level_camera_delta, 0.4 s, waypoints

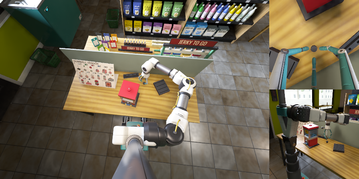R 107 1050 507, 0 100 -1, -34 1 94, 45, tips 0 -29 199, 25 15 199, -26 14 199. Base. Camera 1127, 0 93 36, 100 0 0

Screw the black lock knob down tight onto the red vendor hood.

R502517502500498500499t500501500i500499500m501500500 B500500500
